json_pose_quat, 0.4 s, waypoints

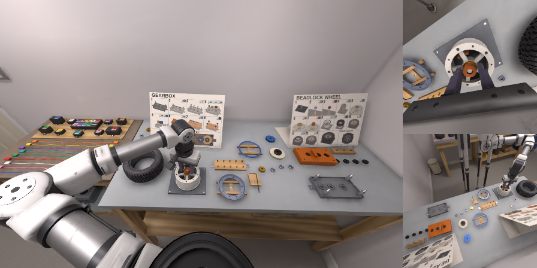R 617 64 90, 1 0 -100, 28 96 0, 35. Base. Head 0 42. Camera 254 0 626, 74 0 -67, 0 -100 0
{"arm": {"position": [0.617, 0.064, 0.090], "rotation": [0.003, 0.143, 0.990, 0.000], "gripper": 0.035}, "base": [0.000, 0.000, 0.000], "head": [0.001, 0.731]}

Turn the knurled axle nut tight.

{"arm": {"position": [0.616, 0.064, 0.090], "rotation": [0.003, -0.310, 0.951, -0.002]}, "base": [0.000, 0.001, 0.000]}
